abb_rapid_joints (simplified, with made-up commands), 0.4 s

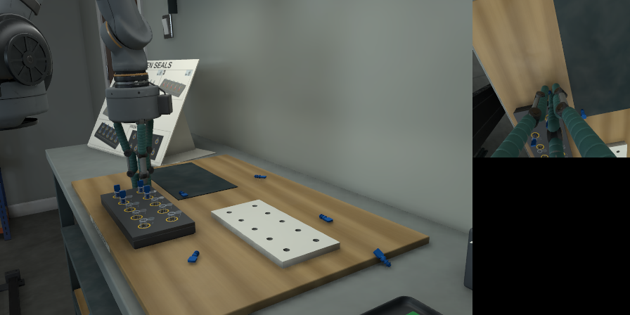R joints -2 -39 27 129 -7 28 95, 435 190 26, 0 0 -100, 88 47 0, 10. Torso joints 763. Base. Camera 223 -592 278, 47 85 -25, 87 -49 -4
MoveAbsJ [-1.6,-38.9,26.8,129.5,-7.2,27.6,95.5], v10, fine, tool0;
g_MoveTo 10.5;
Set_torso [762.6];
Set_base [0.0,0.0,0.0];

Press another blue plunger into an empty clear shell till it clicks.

MoveAbsJ [-2.0,-38.4,23.0,128.5,-8.6,33.2,93.7], v60, fine, tool0;
g_MoveTo 9.2;
